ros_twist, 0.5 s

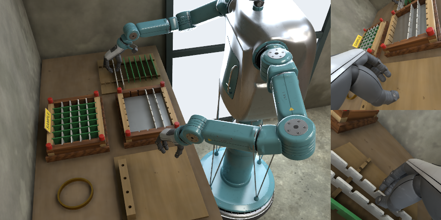R 633 -314 39, 0 0 -100, 99 13 0, 13, tips 15 33 125, 21 61 126, 4 60 125. L 413 333 138, 0 0 -100, -74 68 0, 33, tips 15 -23 124, 21 -71 125, 4 -71 126. Base. Camera 507 1091 1065, -7 -72 -69, -100 10 0

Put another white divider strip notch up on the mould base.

right_twist: {linear: {x: 0.000, y: 0.000, z: -0.001}, angular: {x: 0.00, y: 0.00, z: 0.00}}
right_gripper: {position: 0.000}
right_thumb: {thumb_x: 0.000, thumb_y: 0.015, thumb_z: 0.000}
right_index: {index_x: 0.000, index_y: -0.016, index_z: 0.000}
right_middle: {middle_x: 0.000, middle_y: -0.013, middle_z: 0.000}
left_twist: {linear: {x: 0.000, y: 0.000, z: 0.000}, angular: {x: 0.00, y: 0.00, z: 0.00}}
left_gripper: {position: 0.034}
left_thumb: {thumb_x: 0.000, thumb_y: 0.000, thumb_z: 0.000}
left_index: {index_x: 0.000, index_y: 0.000, index_z: 0.000}
left_middle: {middle_x: 0.000, middle_y: 0.000, middle_z: 0.000}
cmd_vel: {linear: {x: 0.000, y: 0.000}, angular: {z: 0.000}}
